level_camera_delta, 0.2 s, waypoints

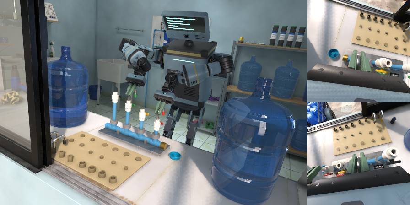R -111 328 1211, -33 76 -56, -86 0 51, 11. L 61 389 1109, -32 77 -56, -87 0 49, 11. Base. Camera 608, 3 29 96, 100 -10 0

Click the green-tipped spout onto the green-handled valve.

R499502500502500500525 L500503500501500499525 B500500500
